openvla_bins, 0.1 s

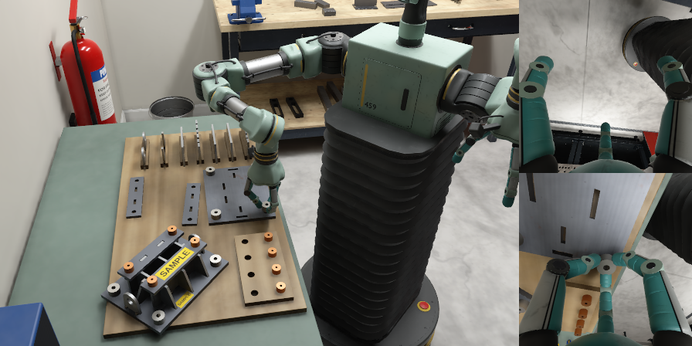R 18 84 1317, 1 80 60, 99 6 -9, 20, tips 0 -16 145, 16 9 146, -16 10 146. L 461 0 947, 1 80 60, -76 -39 53, 142, tips 0 82 147, 71 -41 147, -71 -41 147. Base. Camera 1753, -1 -80 -60

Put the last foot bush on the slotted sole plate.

128 130 130 128 128 128 9 128 128 128 128 128 128 128 128 128 128 128 128 128 128 128 255 128 128 128 128 128 128 128 128 128 128 128 128
